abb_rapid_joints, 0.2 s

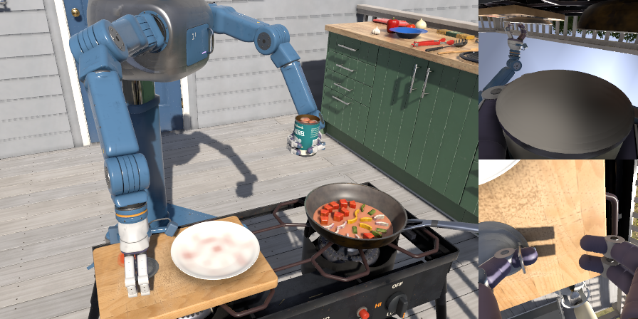R joints 119 67 55 -38 -39 17, 436 -752 802, 13 -18 -97, 56 -80 22, 43, tips 0 -30 130, 12 30 130, -12 29 130. L joints 88 -17 56 111 -78 118, 603 -164 873, 11 -99 2, 99 11 0, 17, tips 0 25 142, 12 -10 142, -12 -9 142. Torso joints 713. Camera 847 -1213 1394, -35 82 -46, 92 39 0
T_ROB_R: MoveAbsJ [119.5,66.8,55.5,-38.3,-39.3,16.6], vmax, fine, tool0;
T_ROB_R: g_MoveTo 42.9;
T_ROB_R: Set_thumb [0.0,-30.3,129.5];
T_ROB_R: Set_index [11.5,29.9,130.4];
T_ROB_R: Set_middle [-11.5,29.4,130.3];
T_ROB_L: MoveAbsJ [87.9,-17.4,56.1,110.9,-78.2,118.3], vmax, fine, tool0;
T_ROB_L: g_MoveTo 16.7;
T_ROB_L: Set_thumb [0.0,24.6,141.7];
T_ROB_L: Set_index [11.5,-9.6,142.0];
T_ROB_L: Set_middle [-11.5,-8.8,141.5];
Set_torso [713.1];

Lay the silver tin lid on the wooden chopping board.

T_ROB_R: MoveAbsJ [113.7,64.0,50.7,-28.4,-43.2,11.2], vmax, fine, tool0;
T_ROB_R: g_MoveTo 44.0;
T_ROB_R: Set_thumb [0.0,-31.2,130.1];
T_ROB_R: Set_index [11.5,30.0,130.3];
T_ROB_R: Set_middle [-11.5,29.5,130.2];
T_ROB_L: MoveAbsJ [88.3,-17.5,56.5,110.8,-78.0,118.3], vmax, fine, tool0;
T_ROB_L: g_MoveTo 1.9;
T_ROB_L: Set_thumb [0.0,-2.3,130.8];
T_ROB_L: Set_index [11.5,7.6,135.5];
T_ROB_L: Set_middle [-11.5,7.7,135.0];
